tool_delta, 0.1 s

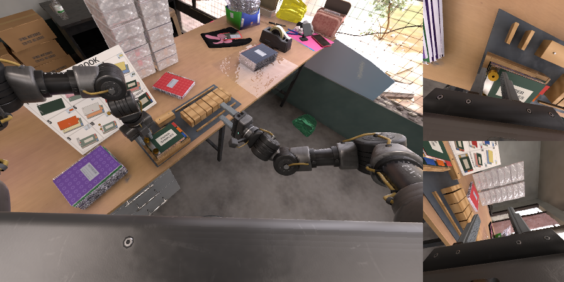R 45 491 434, -66 0 75, 0 -100 0, 60. L -275 591 372, 0 100 0, 62 0 78, 31. Base. Camera 1426, 0 85 52, 100 0 0

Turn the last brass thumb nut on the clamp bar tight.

R500500500 L500500500500500436500 B500500500
